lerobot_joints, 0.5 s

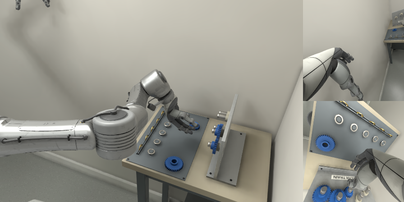R joints 82 51 -87 93 56 -77 -42, 778 -302 109, 51 -78 -37, 13 50 -86, 38, tips 14 24 134, 26 78 135, 7 78 135, -11 43 71. L joints 34 101 28 127 111 -105 51, 396 405 451, 0 0 -100, -100 0 0, 104, tips 9 10 133, 25 -112 135, 6 -113 135, -11 -113 131. Torso joints 673. Base. Camera 280 -862 758, 40 71 -58, 87 -49 0
{"right_j1.pos": 82.1, "right_j2.pos": 51.1, "right_j3.pos": -87.3, "right_j4.pos": 93.0, "right_j5.pos": 55.9, "right_j6.pos": -77.5, "right_j7.pos": -41.8, "right_grip.pos": 36, "right_thumb_x.pos": 14.2, "right_thumb_y.pos": 23.9, "right_thumb_z.pos": 133.7, "right_index_x.pos": 25.8, "right_index_y.pos": 77.6, "right_index_z.pos": 135.2, "right_middle_x.pos": 6.6, "right_middle_y.pos": 77.7, "right_middle_z.pos": 135.4, "right_ring_x.pos": -10.6, "right_ring_y.pos": 43.4, "right_ring_z.pos": 70.9, "left_j1.pos": 34.5, "left_j2.pos": 100.7, "left_j3.pos": 28.0, "left_j4.pos": 126.5, "left_j5.pos": 110.8, "left_j6.pos": -104.6, "left_j7.pos": 51.0, "left_grip.pos": 100, "left_thumb_x.pos": 8.8, "left_thumb_y.pos": 10.0, "left_thumb_z.pos": 133.1, "left_index_x.pos": 24.9, "left_index_y.pos": -112.4, "left_index_z.pos": 134.9, "left_middle_x.pos": 6.5, "left_middle_y.pos": -112.6, "left_middle_z.pos": 135.3, "left_ring_x.pos": -11.4, "left_ring_y.pos": -113.3, "left_ring_z.pos": 131.3, "t1.pos": 673.4, "forward.pos": 0.0, "left.pos": 0.0, "turn_left.pos": 0.0}

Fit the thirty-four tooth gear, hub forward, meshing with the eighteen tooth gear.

{"right_j1.pos": 76.2, "right_j2.pos": 61.9, "right_j3.pos": -74.1, "right_j4.pos": 95.8, "right_j5.pos": 83.7, "right_j6.pos": -70.5, "right_j7.pos": -47.7, "right_grip.pos": 36, "right_thumb_x.pos": 14.1, "right_thumb_y.pos": 23.7, "right_thumb_z.pos": 133.7, "right_index_x.pos": 25.8, "right_index_y.pos": 78.2, "right_index_z.pos": 135.2, "right_middle_x.pos": 6.6, "right_middle_y.pos": 77.6, "right_middle_z.pos": 135.4, "right_ring_x.pos": -10.6, "right_ring_y.pos": 43.3, "right_ring_z.pos": 70.3, "left_j1.pos": 34.4, "left_j2.pos": 100.7, "left_j3.pos": 27.9, "left_j4.pos": 126.5, "left_j5.pos": 110.7, "left_j6.pos": -104.6, "left_j7.pos": 50.9, "left_grip.pos": 100, "left_thumb_x.pos": 8.8, "left_thumb_y.pos": 9.9, "left_thumb_z.pos": 133.1, "left_index_x.pos": 24.9, "left_index_y.pos": -112.5, "left_index_z.pos": 134.8, "left_middle_x.pos": 6.5, "left_middle_y.pos": -112.6, "left_middle_z.pos": 135.3, "left_ring_x.pos": -11.4, "left_ring_y.pos": -113.3, "left_ring_z.pos": 131.3, "t1.pos": 673.3, "forward.pos": 0.0, "left.pos": 0.0, "turn_left.pos": 0.0}
